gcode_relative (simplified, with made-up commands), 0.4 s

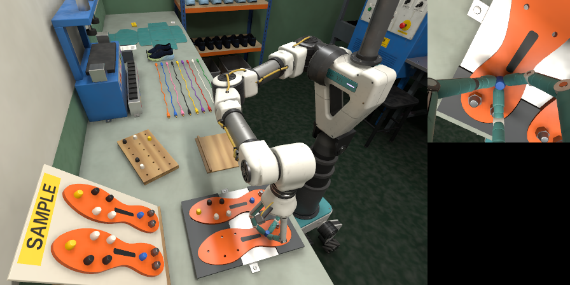R 479 226 874, 0 1 -100, -18 -98 -1, 8, tips 0 -10 197, 10 7 198, -9 5 198. Base. Camera 777 452 1529, -34 -66 -67, -90 44 2

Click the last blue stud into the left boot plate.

G91 G1 X-0.4 Y-0.4 Z-6.7 A-0.3 B0.0 C0.0 S65.7
